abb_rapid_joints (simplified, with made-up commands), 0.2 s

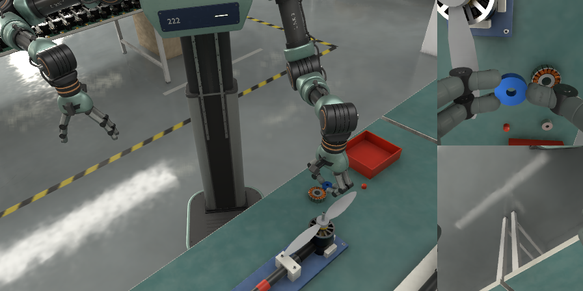R joints -19 80 136 69 -83 -45, 321 -352 294, 0 0 -100, 0 100 0, 126, tips 0 -75 146, 12 74 147, -12 74 147. L joints 11 12 93 12 -104 35, 474 304 146, 0 0 -100, -83 -56 0, 20, tips 0 22 129, 12 -15 130, -12 -15 131. Torso joints 889. Base. Camera 1121 46 868, -77 -3 -64, 4 99 -10
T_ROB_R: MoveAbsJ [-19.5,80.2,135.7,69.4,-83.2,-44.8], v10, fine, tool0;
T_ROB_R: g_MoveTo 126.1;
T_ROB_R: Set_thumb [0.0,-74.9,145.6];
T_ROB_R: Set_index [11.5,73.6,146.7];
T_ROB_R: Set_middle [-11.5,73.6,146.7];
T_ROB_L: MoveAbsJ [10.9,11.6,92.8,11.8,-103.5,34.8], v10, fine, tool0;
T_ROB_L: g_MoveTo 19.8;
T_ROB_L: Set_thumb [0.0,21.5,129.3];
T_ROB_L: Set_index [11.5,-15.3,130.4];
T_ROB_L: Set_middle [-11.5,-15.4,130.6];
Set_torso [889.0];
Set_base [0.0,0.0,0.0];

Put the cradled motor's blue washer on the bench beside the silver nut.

T_ROB_R: MoveAbsJ [-19.4,80.0,135.7,69.3,-83.4,-44.9], v10, fine, tool0;
T_ROB_L: MoveAbsJ [2.5,15.8,97.4,16.2,-99.8,36.3], v300, fine, tool0;
T_ROB_L: g_MoveTo 4.7;
T_ROB_L: Set_thumb [0.0,17.3,127.2];
T_ROB_L: Set_index [11.5,-11.2,128.4];
T_ROB_L: Set_middle [-11.5,-10.8,128.2];
Set_base [0.0,-0.1,0.0];
